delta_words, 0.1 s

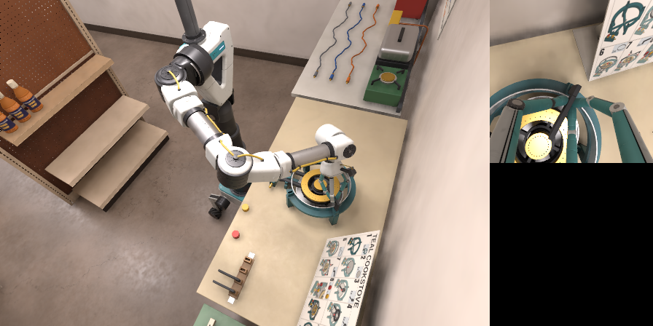R 205 1046 516, 9 94 -31, -95 -1 -30, 3, tips 0 -12 199, 3 4 199, -5 4 198. Base. Camera 1222, -12 82 56, 99 14 0

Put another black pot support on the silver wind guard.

R down 7 open 3t500515495i485488492m515490493 B500500500
